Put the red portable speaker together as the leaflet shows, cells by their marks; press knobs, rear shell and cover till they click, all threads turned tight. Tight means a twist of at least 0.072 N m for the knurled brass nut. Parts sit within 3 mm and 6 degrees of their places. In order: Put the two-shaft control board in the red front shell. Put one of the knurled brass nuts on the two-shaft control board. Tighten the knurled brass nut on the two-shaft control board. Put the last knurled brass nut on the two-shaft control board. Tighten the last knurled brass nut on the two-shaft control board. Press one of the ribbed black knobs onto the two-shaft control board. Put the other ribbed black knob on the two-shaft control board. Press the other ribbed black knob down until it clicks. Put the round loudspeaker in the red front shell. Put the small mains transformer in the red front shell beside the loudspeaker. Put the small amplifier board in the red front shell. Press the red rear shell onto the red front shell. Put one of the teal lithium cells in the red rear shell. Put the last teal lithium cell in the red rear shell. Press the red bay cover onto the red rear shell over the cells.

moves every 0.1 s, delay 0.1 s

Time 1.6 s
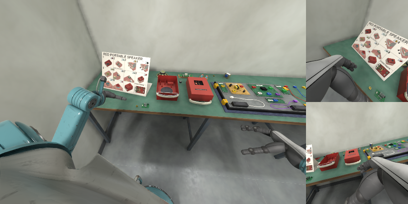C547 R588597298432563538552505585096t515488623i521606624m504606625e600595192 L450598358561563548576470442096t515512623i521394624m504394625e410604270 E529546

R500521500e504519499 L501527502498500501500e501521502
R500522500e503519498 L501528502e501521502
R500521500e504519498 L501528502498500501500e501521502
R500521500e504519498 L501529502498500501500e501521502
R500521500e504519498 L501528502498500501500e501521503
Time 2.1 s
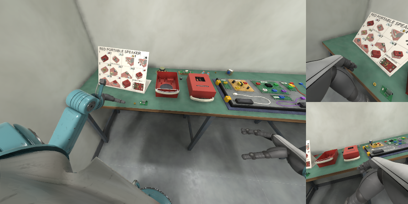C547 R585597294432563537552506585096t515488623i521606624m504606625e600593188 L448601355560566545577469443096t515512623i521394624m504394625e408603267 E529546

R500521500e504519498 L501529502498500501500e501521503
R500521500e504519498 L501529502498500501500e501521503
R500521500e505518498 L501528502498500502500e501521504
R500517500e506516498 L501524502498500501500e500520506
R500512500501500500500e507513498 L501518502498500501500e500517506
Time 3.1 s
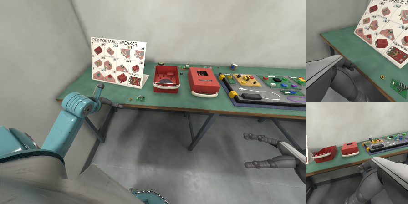C547 R582594288432563538552505585096t515488623i521606624m504606625e601590180 L445604350558570542577469445096t515512623i521394624m504394625e405603264 E529546

hold
R500500500
Li499500500m500513500
Li496500500m500539491
Li495500500m501557468
Li495500500m502547453
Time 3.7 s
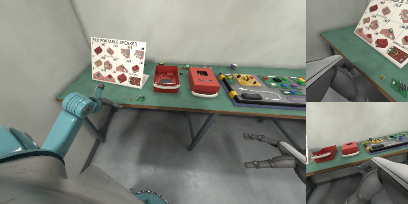C547 R582594288432563538552505585096t515488623i521606624m504606625e601590180 L445604350558570542578469445084t515512623i518394624m504432616e405603263 E529546

Lm502524459
hold
hold
hold
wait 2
L502500501500501500500
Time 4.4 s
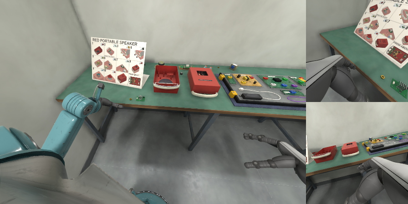C547 R582594288432563538552505585096t515488623i521606624m504606625e601590180 L445604350558570542578469445072t515512623i515395624m506456575e405603263 E529546

L508498504500505499500
L518495508500511499500
L528490511499518499500e494492529
L536485512499525500500e491487538
L540480511500529500500e490482544
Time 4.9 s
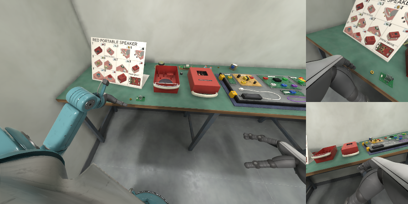C547 R582594288432563538552505585096t515488623i521606624m504606625e601590180 L455601353566570529565467431072t515512623i515395624m506456575e404602270 E529546

L539475509500532500500e490476547
L535470507500533501500e489469548
L528465504500532501500e489462546
L520462501500530501500e488458540
L512460499500527500500e488457533
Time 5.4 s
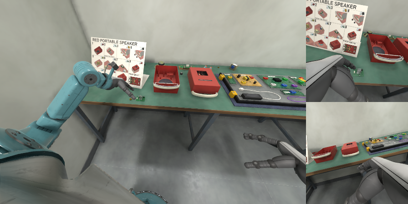C547 R582594288432563538552505585096t515488623i521606624m504606625e601590180 L473586355569571489518468407072t515512623i515395624m506456575e398587295 E529546

L506459498500523499500e488458525
L501461497500518499500e489461518
L498466497500514498500e490466511
L497473498500510498500e492475506
L497481499501506498500e495484503
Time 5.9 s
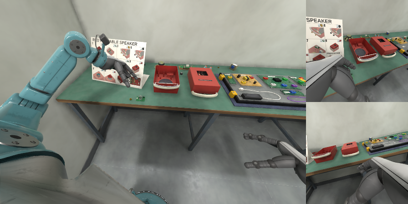C547 R582594288432563538552505585096t515488623i521606624m504606625e601590180 L474565353562570465483468407072t515512623i515395624m506456575e392564308 E529546

L498491499
hold
L500500500
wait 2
R499499502500500498500
R499498505500499495500
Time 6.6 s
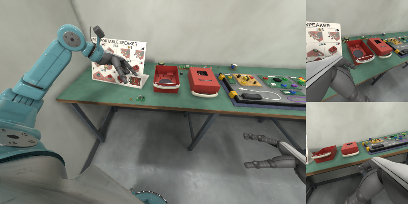C547 R582594288432563538552505585096t515488623i521606624m504606625e601590180 L474563353562570464480469407072t515512623i515395624m506456575e391562308 E529546

R498495511499499491500
R497494515499499487500
R497492518499499484500
R497491519499498482500
R496491520500498481500
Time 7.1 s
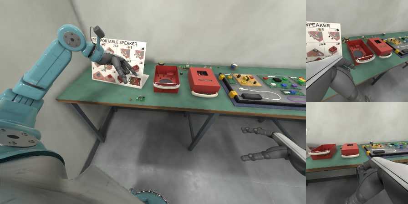C547 R581592294444575536551496586096t515488623i521606624m504606625e605589190 L474563353562570464481469407072t515512623i515395624m506456575e391562308 E529546

R496491520501498481500
R496491520501499481500
R496492519501499482500
R495492519501498482500
R496492520501498482500
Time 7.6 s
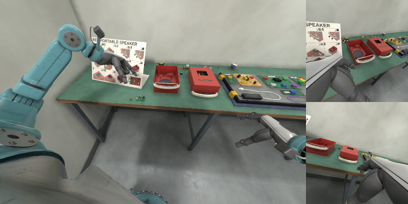C547 R580587305475590536543477588096t515488623i521606624m504606625e607588211 L474563353562570464481469407072t515512623i515395624m506456575e391562308 E529546

R496492520502499481500
R496493519503499482500
R496493518503498483500
R496494516502498485500
R497496511502499489500
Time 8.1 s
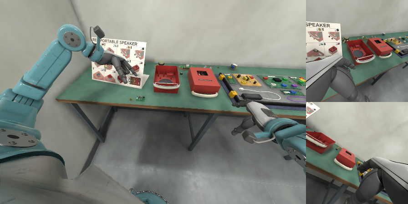C547 R579583315504592539530462587096t515488623i521606624m504606625e605586224 L474563353562570464481469407072t515512623i515395624m506456575e391562308 E529546

R498497507502499493500
hold
hold
hold
B502500498
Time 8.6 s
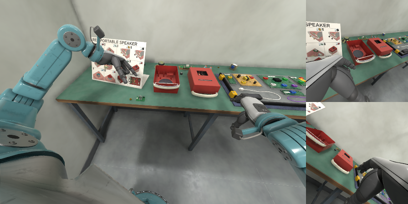C547 R579582318512590541525457587096t515488623i521606624m504606625e604586226 L474563353562570464480469407072t515512623i515395624m506456575e391562308 E529546

B508501493
B517502485
B527504476
B536505468
B544505460
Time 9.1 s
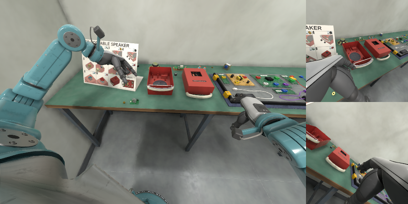C547 R579582318512590541525457587096t515488623i521606624m504606625e604586226 L474563353562570464480469407072t515512623i515395624m506456575e389562305 E529546

B551505454
B557506449
B562506445
B566506442
B567506440
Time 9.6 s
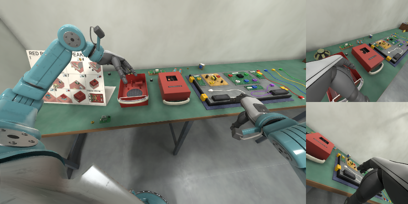C547 R579582318512590541525457587096t515488623i521606624m504606625e603586225 L474563353562570464480469407072t515512623i515395624m506456575e388562303 E529546

B567506439
B567506440
B565506442
B561505445
L500499499500500500500 B556505450
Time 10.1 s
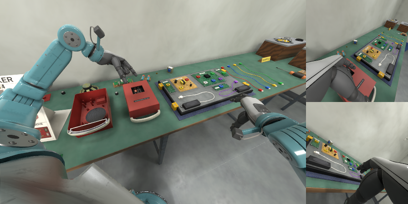C547 R579582318512591541525458587096t515488623i521606624m504606625e604586226 L474563352562570464480469407072t515512623i515395624m506456575e391562308 E529546

B549505455
B542505462
B534504469
B526503477
B516502485
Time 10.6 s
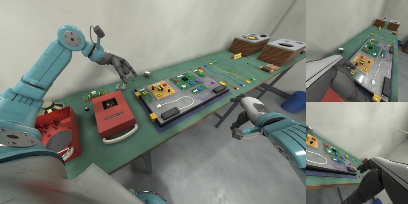C547 R579582318512591541525458587096t515488623i521606624m504606625e604586225 L474563352561570463480469407072t515512623i515395624m506456575e389562306 E529546

B507501494
hold
hold
hold
hold
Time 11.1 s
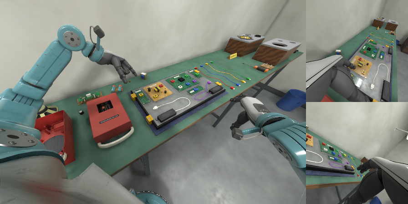C547 R579582318512591541525457587096t515488623i521606624m504606625e605586226 L474563353562570464480469407072t515512623i515395624m506456575e391562308 E529546

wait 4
L496501501501502501500t500495501i500510501
L491503503502504502500t500490502i500516502
L482506507503506504500t500488501i500516501
L474508510504509506500t500487500i500513500
L467510511506512508500t500490500i500512500
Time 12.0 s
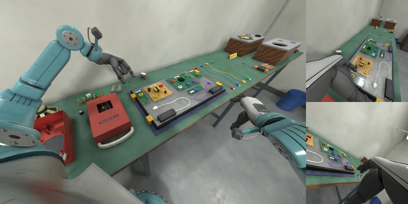C547 R579582318512591541525457587096t515488623i521606624m504606625e604586226 L469564354557573463476471407056t515503625i515409625m506456575e390561307 E529546

L464511512507514509500t500489500i500512500
L463511512507514509500t500488500i500505500
L463511512508514508500t500489500i500505500
L463512512509514508500t500491500i500503500
L462512512509514508500t500492499i501513498m500500498
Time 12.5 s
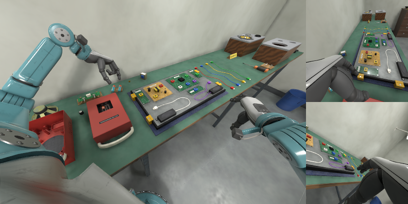C547 R579582318512591541525457587096t515488623i521606624m504606625e604586226 L450570360537584461458477412031t515486625i515423625m506456575e387560305 E529546

L462512512509514507500t500501500i500501500m500500499
L463512512509514506500t500498500i500502500
L463512511510514506500t500501500i500495501m500500501
L462513511510515506500t500499500
L462512511511515505500i500498500
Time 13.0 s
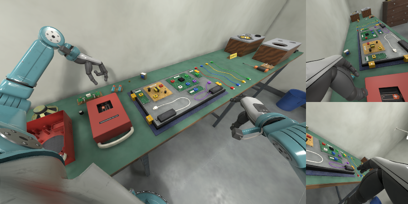C547 R579582318512591541525457587096t515488623i521606624m504606625e604586226 L429577366517594469439485422024t515481624i515428625m506457574e386560303 E529546

L462512511511514505500
L462513511511514504500
L462513511511514503500
L463513511511514503500
L464513510511513503500
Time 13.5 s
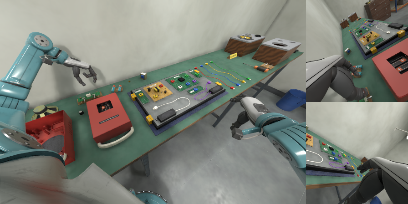C547 R579582318512591541525457587096t515488623i521606624m504606625e604586226 L406585374504599488420496440025t515481624i516426625m506457574e385560302 E529546

L470515508509511502500
L477518507507509502500
L487520505504505501500
L494520502502502501500
L498516500
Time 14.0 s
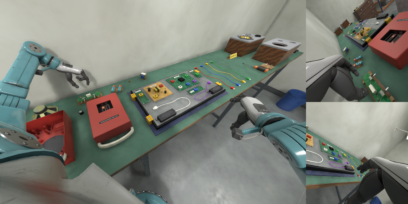C547 R579582318512591541525457587096t515488623i521606624m504606625e604586226 L394593377501600500412500453025t515481624i516426625m506457574e386560303 E529546

L500509500
L500504500500500500500
L500502500
hold
hold
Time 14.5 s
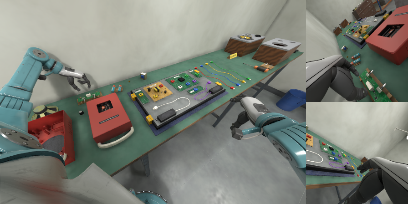C547 R579582318512591541525457587096t515488623i521606624m504606625e604586226 L393598378500600500411500454025t515481624i516426625m506457574e386562302 E529546

L501503500
L501506500
L501512501
L501517501
L501520500
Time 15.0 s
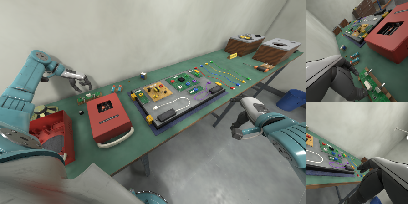C547 R579582318512591541525457587096t515488623i521606624m504606625e604586226 L394602378500600500411500454025t515481624i516426625m506457574e387564302 E529546

L501520500
L500518500
L500515500
L500510500
L500505500
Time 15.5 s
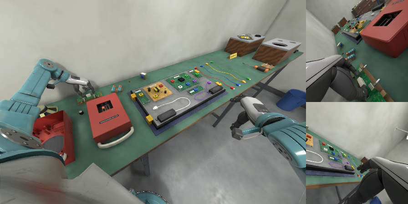C547 R579582318512591541525458587096t515488623i521606624m504606625e604586226 L394611378500600500411500454025t515481624i516426625m506457574e389568302 E529546

L500502500
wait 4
Li499500500
hold
hold
Lt500494500i500505500
Lt500489500i500511500
Lt500488500i501512500
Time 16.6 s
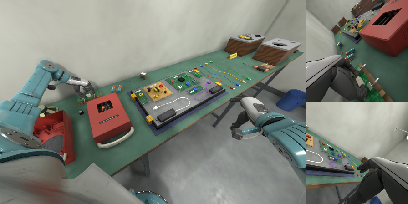C547 R579582318512591541525457587096t515488623i521606624m504606625e604586226 L394612378500600500411500454021t515479624i515428625m506457574e389568302 E529546

L499501500
Lt502484495i503515495m500500498
Lt504468486i506531485m500500497
Lt505456475i508542474m500500497
Lt505457476i508541475m500500497
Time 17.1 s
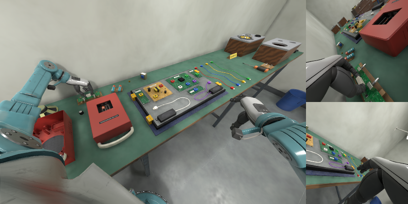C547 R579582318512591541525458587096t515488623i521606624m504606625e604586226 L394612378500600500411500453009t516470624i515436625m506456572e389568302 E529546

Lt505456476i509542475m500500497
Lm500500497
Li509543474m500500497
hold
Lm500500497
L500499500
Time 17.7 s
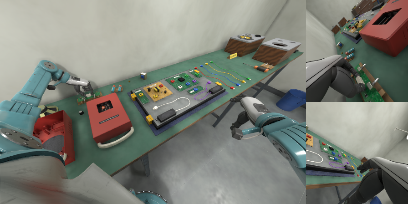C547 R579582318512591541525457587096t515488623i521606624m504606625e604586226 L394612378500600500411500453009t516470624i515436625m507456567e389568302 E529546

L500498500m500500497
L500493500
L500488500
L502481500500501500500m500499498
L505476499500502500500
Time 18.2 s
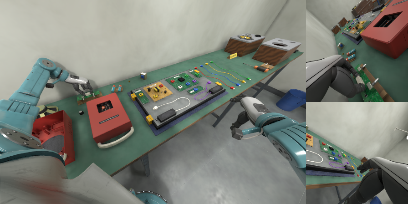C547 R579582318512591541525457587096t515488623i521606624m504606625e604586226 L394608378500600500411500454008t515470624i515436625m507456564e388567302 E529546

L512470497500504500500
L521467494500506500500
L531466492500509500500
L538467490499511500500
L542470490499511499500e500491505
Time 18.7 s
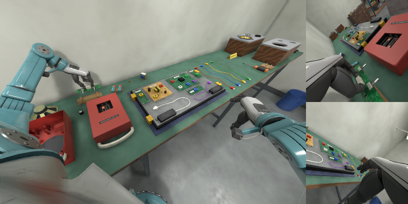C547 R579582318512591541525458587096t515488623i521606624m504606625e604586226 L404592375499600500407500464009t515469624i515436625m507455562e387564302 E529546

L545475491500511499500
L548481491500511499500
L551486492500512499500
L552491491499512499500
L552495489499511499500
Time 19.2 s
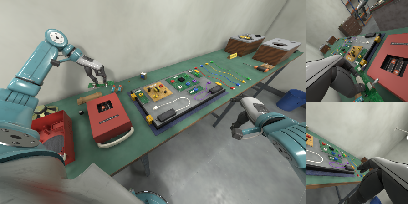C547 R579582318512591541525458587096t515488623i521606624m504606625e604586226 L430581370499600500401499484009t515469624i515436625m507455562e389560307 E529546

L550498488500511499500
L545500488500510499500
L536500489500508499500
L524499492500506499500
L513499495500504500500
